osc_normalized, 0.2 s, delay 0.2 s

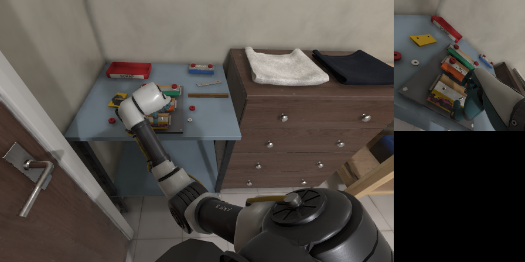R 590 -294 51, 8 -6 -99, 79 -60 10, 25, tips 16 19 106, 16 74 108, 6 44 74, -10 40 66, -21 39 59. Base. Head -39 44. Camera 87 -55 556, 51 -45 -73, -63 -77 4

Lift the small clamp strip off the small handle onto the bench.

[0.005, 0.005, -0.051, 0.000, 0.000, 0.000, 0.49, 0.000, 0.000, 0.000, 0.000, 0.000, 0.000, 0.000, 0.000, 0.000, 0.000, 0.000, 0.000, 0.000, 0.000, 0.000, 0.000, 0.000, 0.000, 0.000, 0.000]
